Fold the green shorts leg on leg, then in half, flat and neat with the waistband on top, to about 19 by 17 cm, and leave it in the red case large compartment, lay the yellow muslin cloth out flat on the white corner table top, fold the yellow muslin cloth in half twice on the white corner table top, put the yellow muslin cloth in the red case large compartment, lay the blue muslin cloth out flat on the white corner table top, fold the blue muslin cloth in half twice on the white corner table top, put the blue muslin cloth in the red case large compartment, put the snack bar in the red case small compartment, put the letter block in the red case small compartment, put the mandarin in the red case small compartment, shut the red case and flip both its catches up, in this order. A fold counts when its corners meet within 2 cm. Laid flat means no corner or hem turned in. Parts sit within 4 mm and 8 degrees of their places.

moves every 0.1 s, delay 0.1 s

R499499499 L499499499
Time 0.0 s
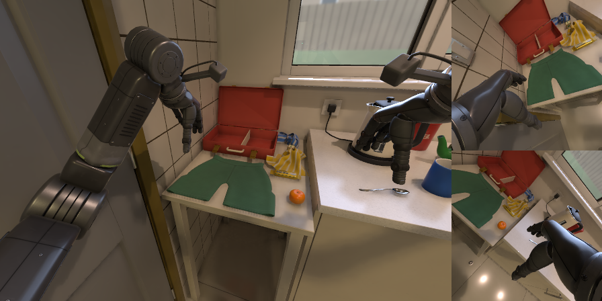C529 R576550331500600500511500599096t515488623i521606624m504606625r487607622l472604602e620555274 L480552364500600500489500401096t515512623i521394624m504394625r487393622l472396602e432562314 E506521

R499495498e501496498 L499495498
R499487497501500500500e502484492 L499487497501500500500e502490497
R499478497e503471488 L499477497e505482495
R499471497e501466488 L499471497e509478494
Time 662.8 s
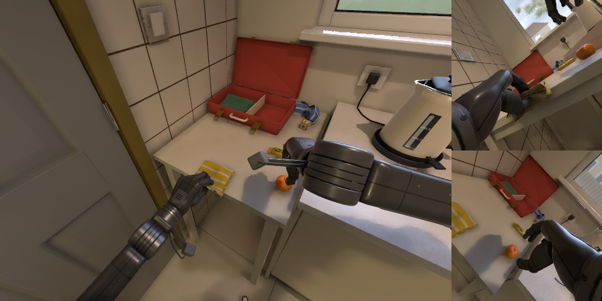C542 R536584326504597524517476596049t515515624i524579625m506579625r490540566l479539560e605564276 L482617339544557569470582451001t516459622i523443624m506443623r490460563l479461557e405622234 E513538

Lr500500497l500500498
Lt501492497m499504499r500500497l500500498
Lr500500497l500499498
Ll500499498
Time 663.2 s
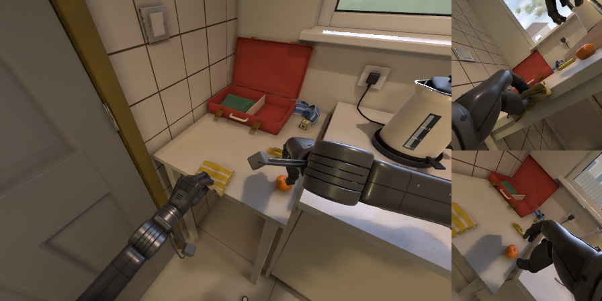C542 R536584326504597524517476596049t515515624i524579625m506579625r490540566l479539560e605564276 L482617339544557569470582451000t516459622i523443624m506444623r490460559l479461554e405622234 E513538

Lt501491497i499506498r500499498l500499498
hold
Lr500499498l500499499
Lm500504499r500499499l500499499
hold
Li499507498m500505498r499499499
Lt501490497r499499499
L500500501r500498499
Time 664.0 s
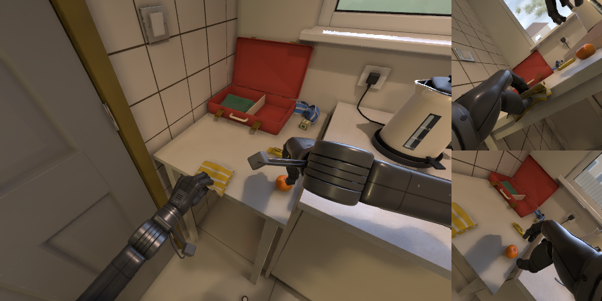C542 R536584326504597524517476596049t515515624i524579625m506579625r490540566l479539560e605564276 L482617339544557569470582451000t515459622i523443625m506444624r490457556l478459551e405622234 E513538

Lm500505498
Lt501489496i499508498r500499500
hold
Lm500506498
Li499508497
hold
L500500500500500501500t501493497i499505498m499503498r500501502l500501501
Lt500501500i500500499m500499500r500501503l500501503
L500500500500500501500t499510501i501494500m500492501r500502508l500501505
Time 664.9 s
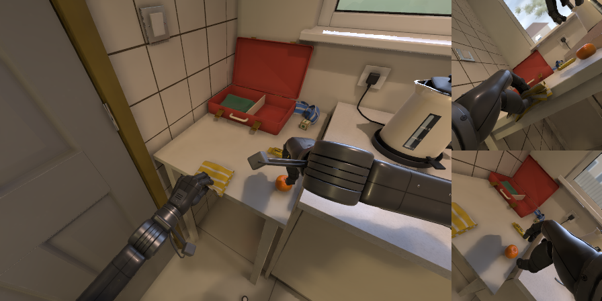C542 R536584326504597524517476596049t515515624i524579625m506579625r490540566l479539560e605564276 L481617340544558569469582451001t516460623i523444625m506444624r490457557l478459552e405622235 E513538

L500499500499500501500t499508502i501496501m500495501r500502507l501501504
L501499500t499511501i500491501m500491501
L501500501499500501500t500504500i500497500m500497500r500500502l500500502
L501502501499500501500t500507500i500493500m500493500r500500502l500500502
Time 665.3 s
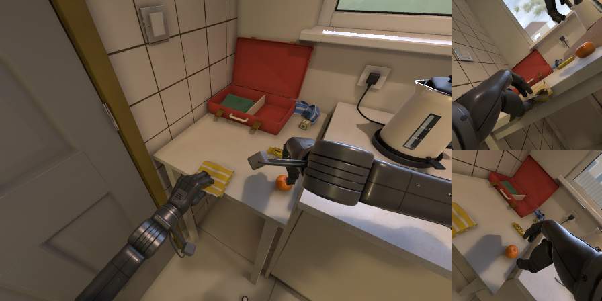C542 R536584326504597524517476596049t515515624i524579625m506579625r490540566l479539560e605564276 L481617340543559568468581451019t515470624i524436625m506436625r490460564l479460556e404621235 E513538

L501502501498500501500t500502500i500498500m500499500
L500503500t500507500i500494500m500494500l500500501
L500503499499500501500t500502500i500498500m500498500l501500501
L499504498499500501500t500507500i500493500m500493500
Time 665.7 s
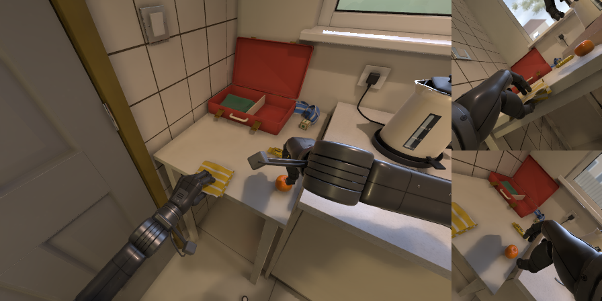C542 R536584326504597524517476596049t515515624i524579625m506579625r490540566l479539560e605564276 L482619340542561567467580449030t515476624i524431625m506431625r490460566l478460558e404621236 E513538

L499504497498500501500t501502500i500498500m500498500
L499504497498500501500t501506500i500494500m500494500
L499503498
L499502498499500501500t500504500
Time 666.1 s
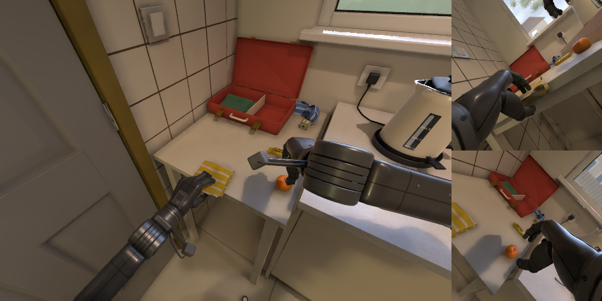C542 R536584326504597524517476596049t515515624i524579625m506579625r490540566l479539560e605564276 L481621339541563566466578447040t515481624i524425625m506425625r490460566l479460559e403621235 E513538

hold
L500501499499500501500
hold
hold
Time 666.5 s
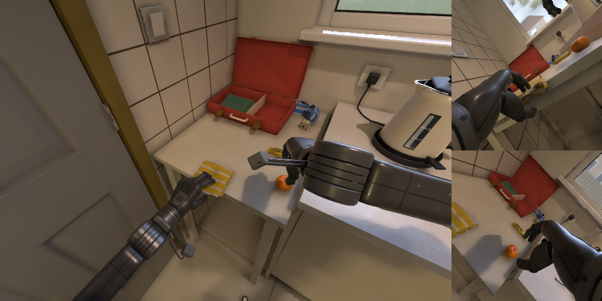C542 R536584326504597524517476596049t515515624i524579625m506579625r490540566l479539560e605564276 L481622339541564565465577446045t515483624i524423625m506423625r490460566l479460559e403620235 E513538

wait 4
L501500499
hold
L500501500
L500501500
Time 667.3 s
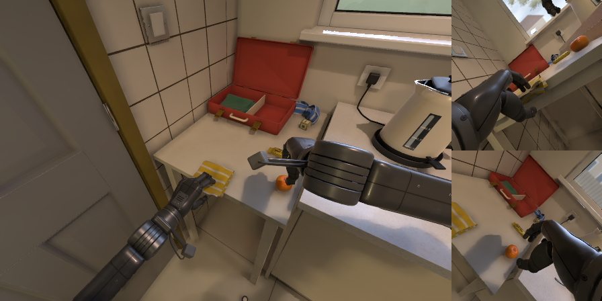C542 R536584326504597524517476596049t515515624i524579625m506579625r490540566l479539560e605564276 L481622338541564565465577446045t515483624i524423625m506423625r490460566l479460559e403620235 E513538

L500501500
hold
L500501500
Li500501500m500501500
hold
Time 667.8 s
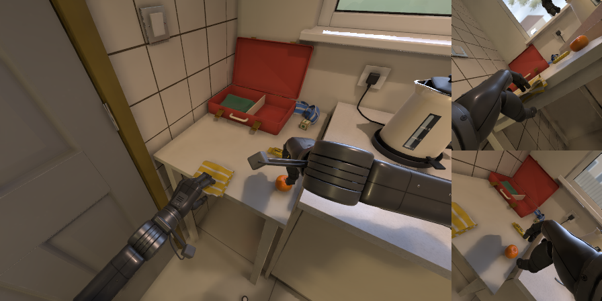C542 R536584326504597524517476596049t515515624i524579625m506579625r490540566l479539560e605564276 L481622339541564565465577446046t515483624i524422625m506422626r490460566l479460559e403621235 E513538

Li500502500
Lm500502500
hold
L500499500500500499500t500503500i499498500m500498500
L500499499501500498500
L501498500503499498500t500505500i499495500m500495499
L502496501505499497500t500504500i500496500m500496500
L502495502506500496500t500504500i501496500m500496500
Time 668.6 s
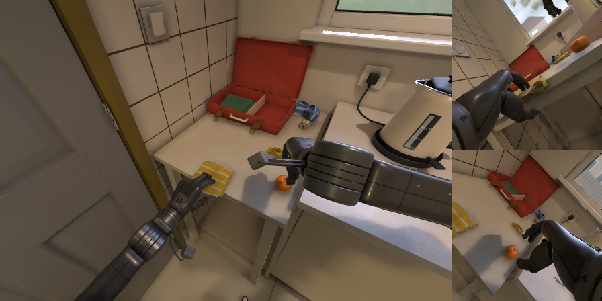C542 R536584326504597524517476596049t515515624i524579625m506579625r490540566l479539560e605564276 L481622338542561567468579448054t515487624i523419626m506418625r490460566l479460559e405622233 E513538

L503496503507500496500t500504500i501497500m500497500
L504497505506500496500
L505497507505500497500
L505496508504500498500
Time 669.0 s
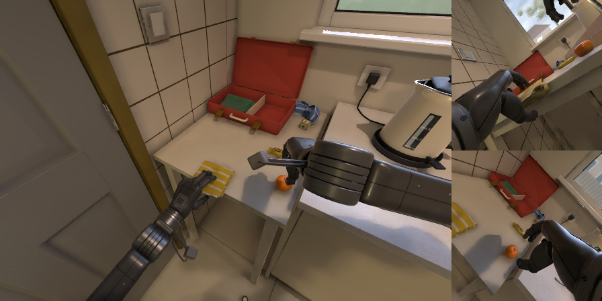C542 R536584326504597524517476596049t515515624i524579625m506579625r490540566l479539560e605564276 L482620340545553572472585455061t515492624i524415625m507415625r490460566l479460559e410624232 E513538

L505497507
L503497505t500496500i500501500m500501500
L502495503t500491500i500503500m500503500r500500498l500500499
L501495501t500496500i500504500m500504500r500501500l500501501
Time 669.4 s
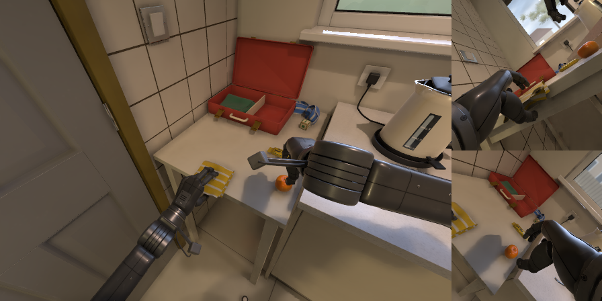C542 R536584326504597524517476596049t515515624i524579625m506579625r490540566l479539560e605564276 L484619343546550573473586457059t515490624i524416625m507415625r490460566l479460559e411625234 E513538

L500494499t500495500r500500499l500501500
L499494498t501490500i499504500m500504500r500500497l500500498
L499494498t501483498i499506499m500506499l501500497
L500495499t501490499i500501499m500502499r500500497l501499497
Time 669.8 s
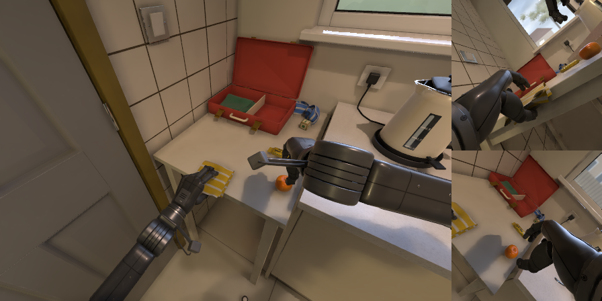C542 R536584326504597524517476596049t515515624i524579625m506579625r490540566l479539560e605564276 L483618343546551573473586457051t515487625i523421625m506420625r490460564l479461558e410624234 E513538

L500496500t500492499i500502500m500502500r500500497l500500498
L500496500i500502500m500502500r500499498l500499498
L500497499l500499499
Lt500493500i500502500m500502500
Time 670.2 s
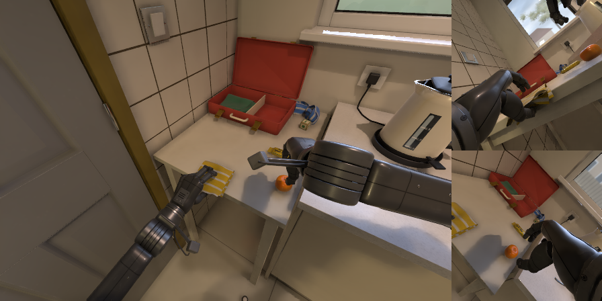C542 R536584326504597524517476596049t515515624i524579625m506579625r490540566l479539560e605564276 L483616342546551573473586457042t515481624i523424625m506424625r490459561l479460555e410624234 E513538

L500500499i500502500m500502500
Lt501494499i500502500m500502500l500500501
Lt501494499i500503500m500503500
Lt501494499
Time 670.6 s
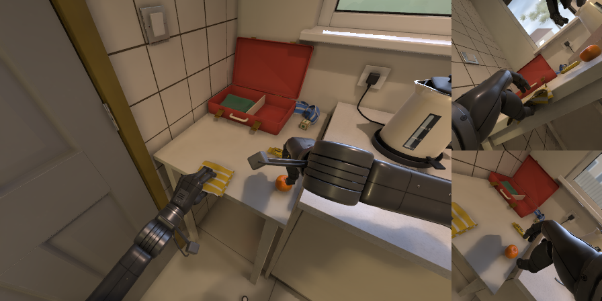C542 R536584326504597524517476596049t515515624i524579625m506579625r490540566l479539560e605564276 L483616342546551573473586457036t515478624i523427625m506426624r490459561l479460555e410624234 E513538

Li500502500m500502500
Lt501494499i500502500
Lt500502501i501499501m500499501r500500503l500500503
L500499499
L499499498l500500502
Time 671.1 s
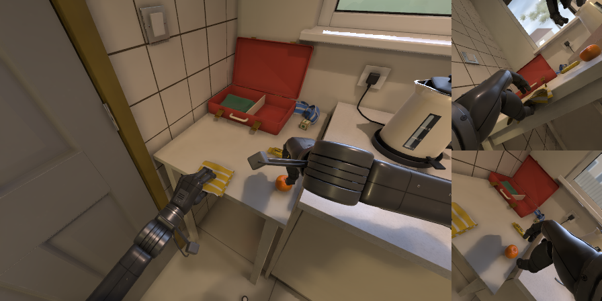C542 R536584326504597524517476596049t515515624i524579625m506579625r490540566l479539560e605564276 L483616342546550573473586457035t515478624i524428625m506428625r490459562l478460557e410624234 E513538

L498499497r500500502l500500501
L498498496l500501501
L498498495r500500502
L497497495r500501501
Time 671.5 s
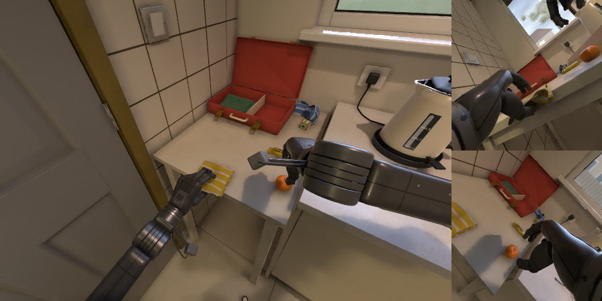C542 R536584326504597524517476596049t515515624i524579625m506579625r490540566l479539560e605564276 L482616340546550573473586457037t515479625i524427626m506428625r490459565l478460559e409624232 E513538

L497496496l501500501
L498496497t500499500
L499497498
L500497498
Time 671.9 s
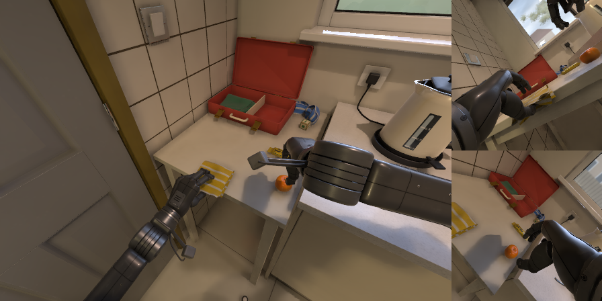C542 R536584326504597524517476596049t515515624i524579625m506579625r490540566l479539560e605564276 L481615339546550573473586457036t515479625i524427626m506428625r490460566l479461560e408623231 E513538

L500498499
hold
hold
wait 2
L500502500498501501500t500501500
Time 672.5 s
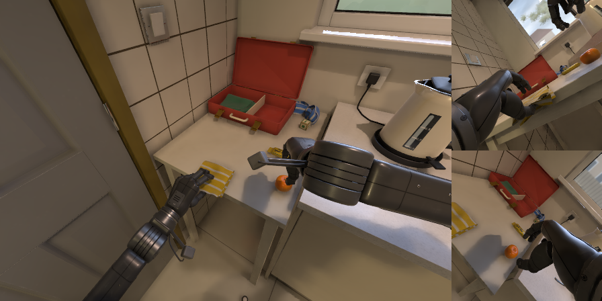C542 R536584326504597524517476596049t515515624i524579625m506579625r490540566l479539560e605564276 L481614339546550573473586457036t515479625i524427626m506428625r490460566l479461560e408623231 E513538

L500505500496501503500
L500506499495500503500
L500506499495500503500
L500505499496500502500
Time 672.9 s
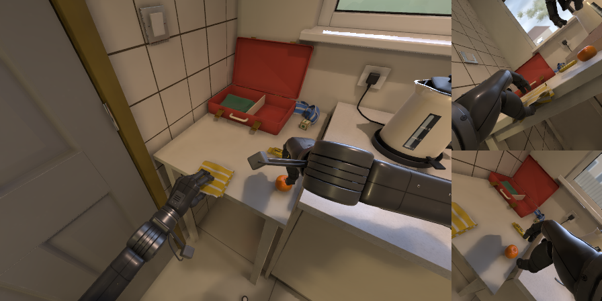C542 R536584326504597524517476596049t515515624i524579625m506579625r490540566l479539560e605564276 L481617338544556570470583453037t515479625i524427626m506428625r490460566l479461560e405622233 E513538

L500505500497500502500
L500505500497500502500
L500505500497500502500
L500504499497500502500
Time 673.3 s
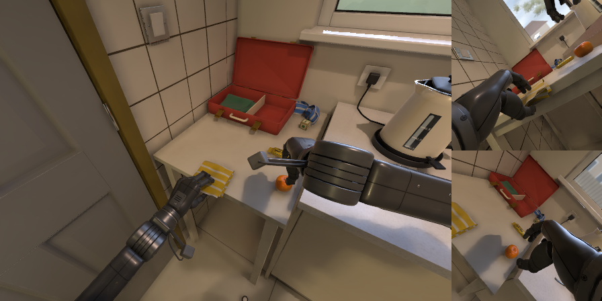C542 R536584326504597524517476596049t515515624i524579625m506579625r490540566l479539560e605564276 L480619338543560567468580449037t515479625i524427626m506428625r490460566l479461560e403621234 E513538

L501503499497500502500
L501502500
L500500500499500501500
hold
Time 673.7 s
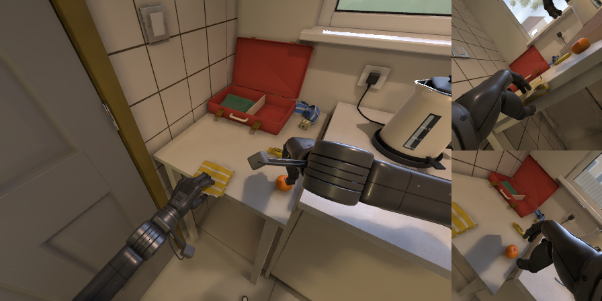C542 R536584326504597524517476596049t515515624i524579625m506579625r490540566l479539560e605564276 L481621338541563566466578447037t515479625i524427626m506428625r490460566l479461560e403620235 E513538

hold
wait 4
L501500500
L501501500
L501501500
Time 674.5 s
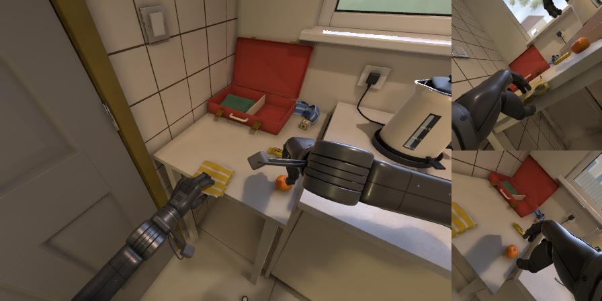C542 R536584326504597524517476596049t515515624i524579625m506579625r490540566l479539560e605564276 L481621338541564565466577446037t515479625i524427626m506428625r490460566l479461560e403620235 E513538

L501501500
L501501500
L501502500
L501501501498500501500
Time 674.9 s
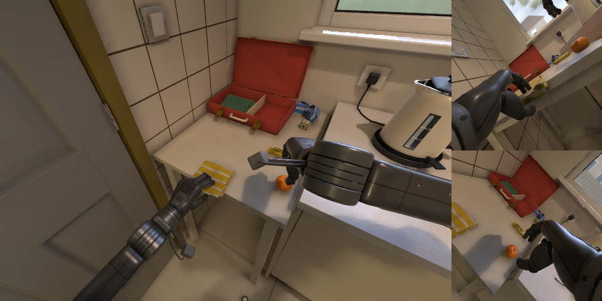C542 R536584326504597524517476596049t515515624i524579625m506579625r490540566l479539560e605564276 L481621338541563566466577447037t515479625i524427626m506427625r490460566l479461560e403621235 E513538

L502500503495500503500i499500499
L503499504493500504500
L503499505492500505500
L503499505492500505500m499500500
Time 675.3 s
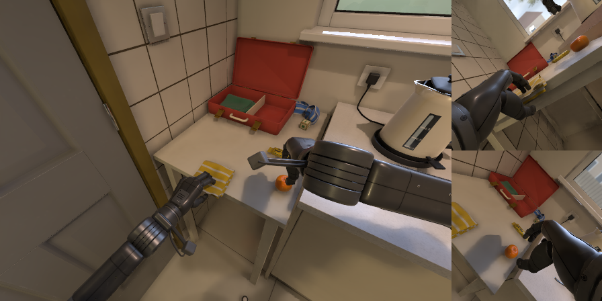C542 R536584326504597524517476596049t515515624i524579625m506579625r490540566l479539560e605564276 L481621339539569561463573442038t515479625i523427625m506426625r490460566l479461560e401619241 E513538

L503499505492500505500
L503500505492500505500t500501500
L503500505492500505500m501500500
L503500505492500506500i501499500
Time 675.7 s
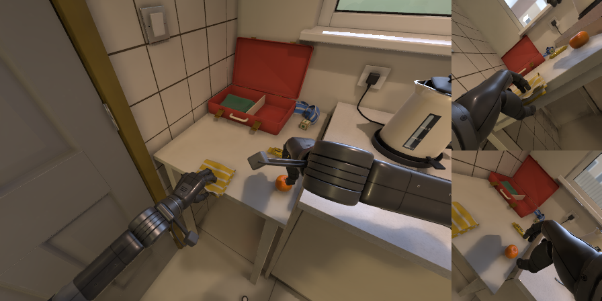C542 R536584326504597524517476596049t515515624i524579625m506579625r490540566l479539560e605564276 L482621341534577554459564435038t515480625i523427625m506426625r490460566l479461560e399618249 E513538

L503500505491500506500
L504501505491500505500t500501500i501498501m500500501
L504501505492500505500
L503501505492500505500t500502500i500498501m500499501
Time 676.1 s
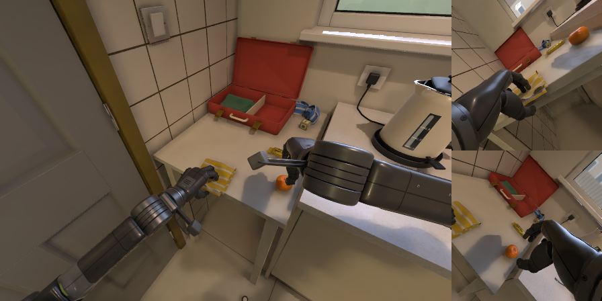C542 R536584326504597524517476596049t515515624i524579625m506579625r490540566l479539560e605564276 L483620342528585545455553428041t515481625i524425626m506425625r490460566l479461560e399616258 E513538

L503501505492500505500
L503502505492500505500i499499500
L503502505492500505500
L503502504493500504500i499500499
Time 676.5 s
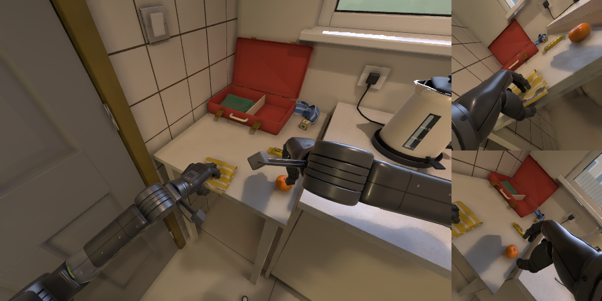C542 R536584326504597524517476596049t515515624i524579625m506579625r490540566l479539560e605564276 L484619344524589538453545424043t515482625i524424626m507425625r490460566l479461560e401615266 E513538

hold
Li500501500
L500503500m499498502
hold
L501502501
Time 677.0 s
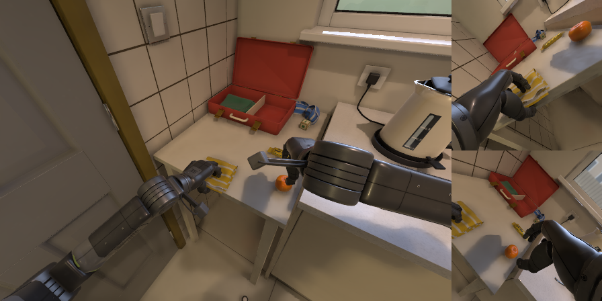C542 R536584326504597524517476596049t515515624i524579625m506579625r490540566l479539560e605564276 L484619344522591535452541423042t515482625i523424626m506425625r490460566l479461560e401614268 E513538

hold
L500502501
hold
L500501501m501499502
Lm501499501
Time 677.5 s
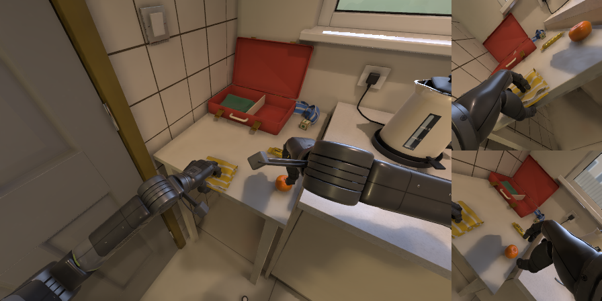C542 R536584326504597524517476596049t515515624i524579625m506579625r490540566l479539560e605564276 L484619344522591534452541423043t515482625i523424626m506424626r490460566l479461560e402614268 E513538

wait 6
Lm499500500
hold
hold
hold
hold
Lm501500500
L500501500
hold
hold
hold
hold
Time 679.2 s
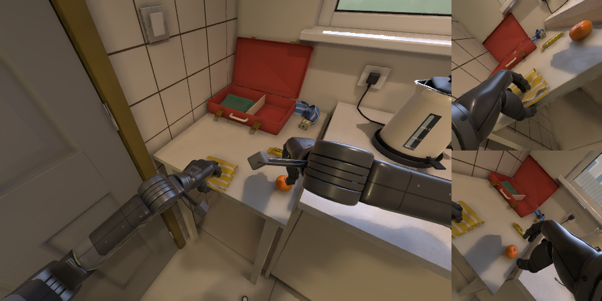C542 R536584326504597524517476596049t515515624i524579625m506579625r490540566l479539560e605564276 L485619344522591534452540422043t515482625i523424626m507424625r490460566l479461560e402614269 E513538

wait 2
L500500499
L500500498499501501500
L499501497498501502500t501497500i500501500m500501500
Lt501492498i500504499m500504499r500500499l500500499
L500500498500500500500t500496500i500504500m500505500r499500500l500501500
L500500498501500499500t500496500i500503500m500503500
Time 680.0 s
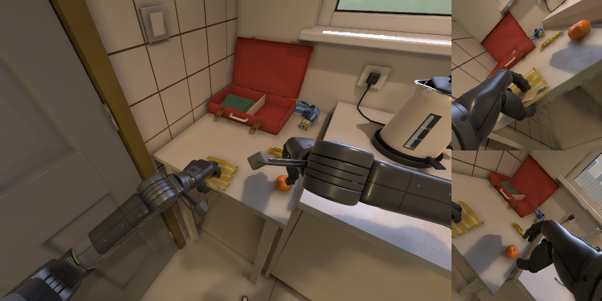C542 R536584326504597524517476596049t515515624i524579625m506579625r490540566l479539560e605564276 L484619344521592533450539422037t515477624i523425625m507424625r490460565l479461559e401613269 E513538

L499501497502500499500t501491498i500505499m499505499r500499498l500500498
L498501497502500499500t501483496i499509498m499509498r500500497l501500497
L498500496503500498500t501489498i500507499m500507499r500500497
L499500497503500498500t500497500i500503500m500503500r500500497l501500497
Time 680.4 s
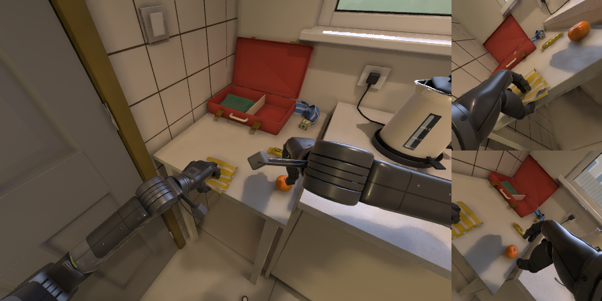C542 R536584326504597524517476596049t515515624i524579625m506579625r490540566l479539560e605564276 L484618343522591536451542423026t516471623i523430625m506429624r490460563l479461557e400614266 E513538

L499500497503500498500t500498500i500502500m500502500
L499501498503500498500t500498500r500499498l500499499
L499500497504500498500i500503500m500503500
L499500497505500497500t500498500r500499500
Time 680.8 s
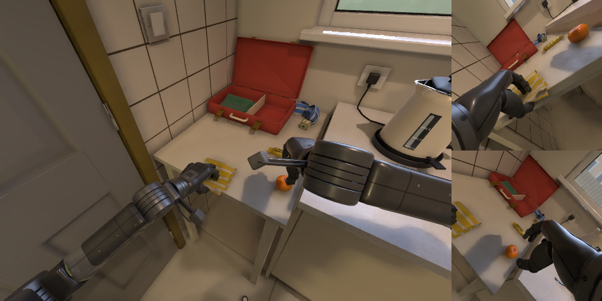C542 R536584326504597524517476596049t515515624i524579625m506579625r490540566l479539560e605564276 L483619342525588540453547426023t516469623i523432625m506430625r490460561l479460555e399614262 E513538

L499500496505500497500t500497500i500503500m500503500
L498501496505500497500t500496499i500503499m500503499
L498500497506500496500t500495499i500504499m500504499l500500499
L498500497507500496500t500495498i500505499m500504499r500499499
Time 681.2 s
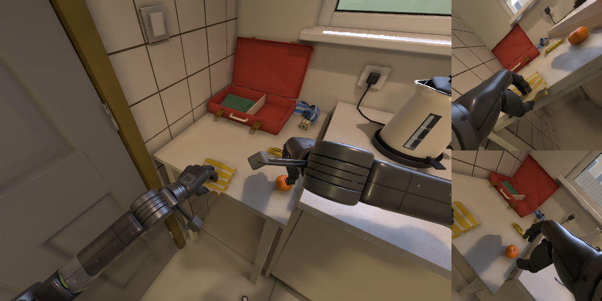C542 R536584326504597524517476596049t515515624i524579625m506579625r490540566l479539560e605564276 L483619341529584546455554429017t516465623i523434625m506433625r490459561l479460555e398616256 E513538

L499500497506500497500t500495498m500504499r500499498l500499499
L500501498503500498500t500499500i500502500m500501500
Lm500501500
Lt500500501i499502500m500501500
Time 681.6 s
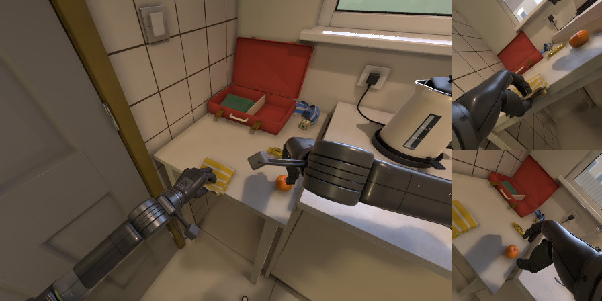C542 R536584326504597524517476596049t515515624i524579625m506579625r490540566l479539560e605564276 L482619341532580551457560433011t516462622i524437624m506436624r490458559l478459554e398617252 E513538

Lt500497500i499503500m500502500
Lt500495498i499504499m500503499
Lt500499500i500503500m500502500
hold
Lr500500501
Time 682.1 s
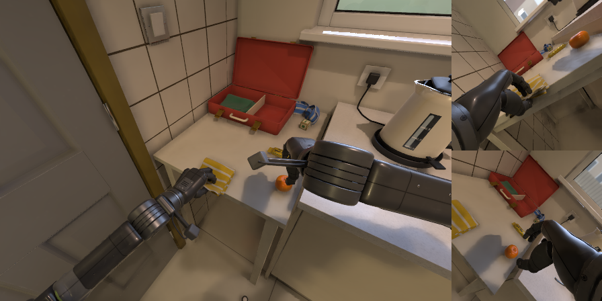C542 R536584326504597524517476596049t515515624i524579625m506579625r490540566l479539560e605564276 L482619341533579551457561433010t515462623i523438625m506437625r490458560l478459554e398617252 E513538

Lt500499500m500502500
Lt500498499i500503499r499500500
L500499500501500499500t500499500i500502499
L500498499504500498500t500501501m500501500
L499498498507499496500t500498500i500503500m500502500
L498498497510499494500r500500499l500500499
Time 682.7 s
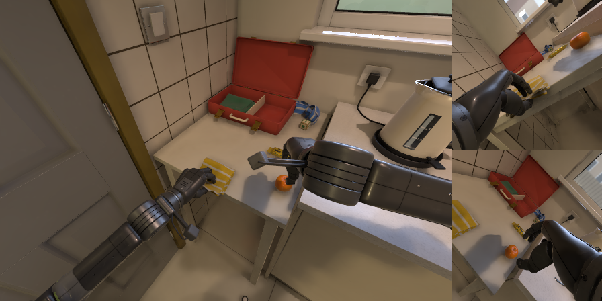C542 R536584326504597524517476596049t515515624i524579625m506579625r490540566l479539560e605564276 L482618341534577554459564435009t515463624i523439625m506438625r490458559l478459554e399618248 E513538

L498498496511500493500t500496499m500502500
L498498496511500493500i500502499m500502499
L498499497510500494500t500496499i499503499m500502499
L499499497507500496500t500496499m500502499l501500500
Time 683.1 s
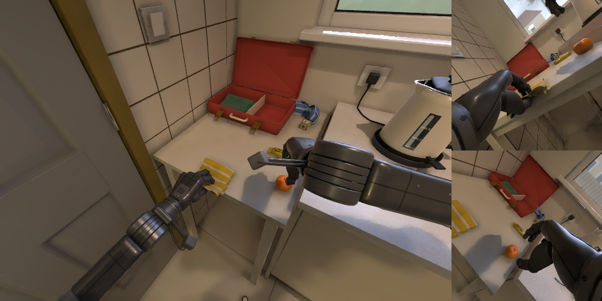C542 R536584326504597524517476596049t515515624i524579625m506579625r490540566l479539560e605564276 L482617340541565564466576445003t515460623i524442624m506440624r490458559l478459553e402620238 E513538

L500499498t501495498i499503499m500503499
L500498499t501494498i500504499
L499499499499500501500t501494498m500503499
L500499499t501493498i499505499m500504499
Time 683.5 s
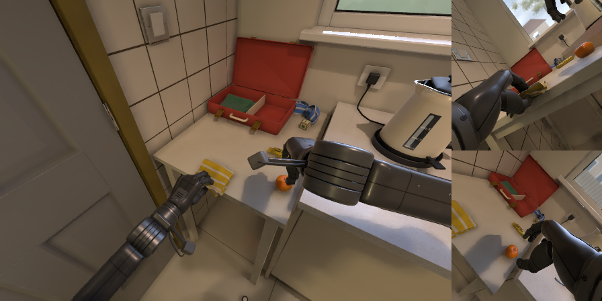C542 R536584326504597524517476596049t515515624i524579625m506579625r490540566l479539560e605564276 L481617339542561567467579449001t515458622i523442625m506442624r490458559l478459553e403621236 E513538

Lt501491497i499506498r500499499l500500499
Lt501490496i499507498m499505498r500499498
Lt501488496m499506498l500499499
Ll500499499
Li499508497
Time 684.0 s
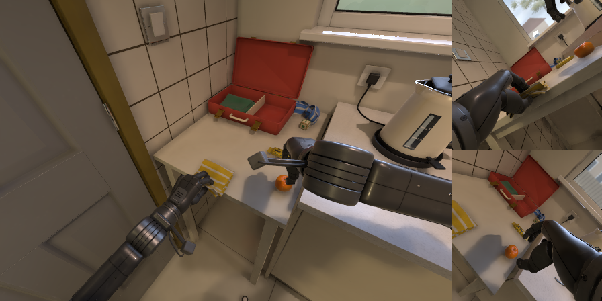C542 R536584326504597524517476596049t515515624i524579625m506579625r490540566l479539560e605564276 L481617339542562567467579448001t516458623i524443625m506442624r490457556l478458551e403621237 E513538

Lt501488495m500506497r500499499
Lt501487495m500507497
L500499500
L500495500
L500490500499500500500
L501483502498500501500
L501478503498500501500
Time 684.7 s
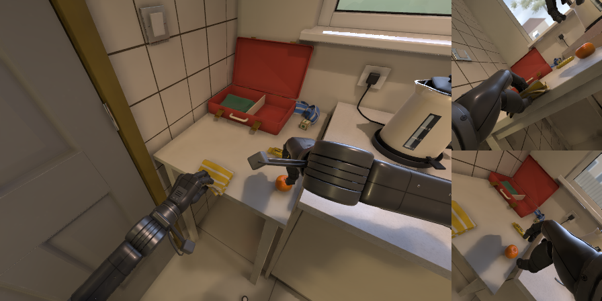C542 R536584326504597524517476596049t515515624i524579625m506579625r490540566l479539560e605564276 L481614339542562566467578447000t516458623i524443625m506442625r490457556l478458551e401620239 E513538

L502475505497499502500
L503474507495499503500
L504473510493498504500
L504473512493498504500
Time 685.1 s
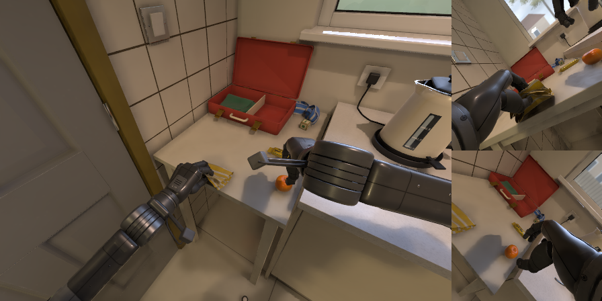C542 R536584326504597524517476596049t515515624i524579625m506579625r490540566l479539560e605564276 L482605342539567563465574443000t516458623i524443625m506442625r490457556l478458551e400618251 E513538

L504474513493498504500
L504475514493499505500
L503476515493498504500
L502478516494497503500
